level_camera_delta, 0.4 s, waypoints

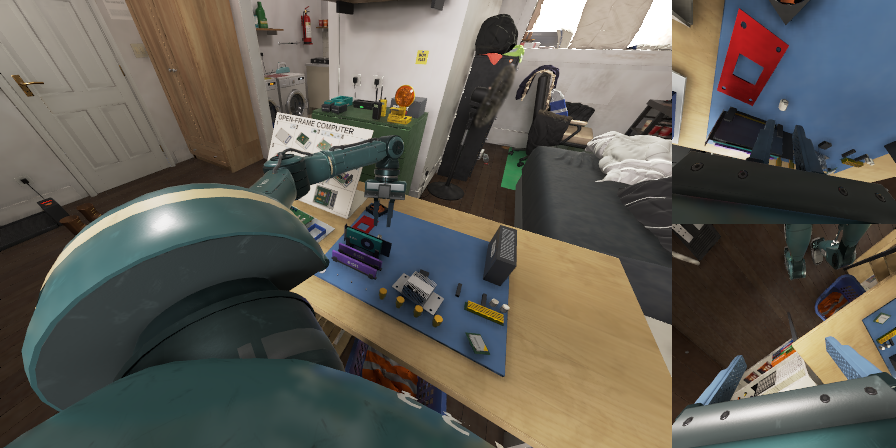R 397 201 -148, 0 100 1, -54 -1 84, 110. L 137 422 513, -3 92 -40, 96 -8 -26, 26. Base. Head 57 40. Camera 496, 0 64 77, 100 0 0

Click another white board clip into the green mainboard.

R500500500 L501503503486506513500 B500500500
